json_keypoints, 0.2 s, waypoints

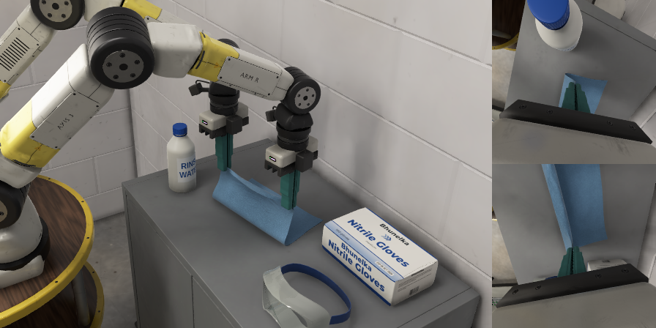R 622 -375 997, 0 0 -100, 98 18 0, 2. L 584 -169 995, 0 0 -100, 98 18 0, 2. Camera -32 -1210 1736, 47 72 -52, 84 -54 1
{"right": {"points": [622.2, -375.2, 1116.6, 611.3, -376.7, 996.6, 633.2, -372.7, 996.6]}, "left": {"points": [584.1, -168.6, 1115.4, 594.8, -166.5, 995.4, 572.9, -170.5, 995.4]}}

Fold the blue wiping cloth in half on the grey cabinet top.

{"right": {"points": [658.0, -368.3, 1103.4, 648.1, -369.2, 983.4, 667.8, -365.7, 983.4]}, "left": {"points": [619.2, -162.5, 1102.4, 628.9, -160.4, 982.4, 609.3, -163.9, 982.4]}}
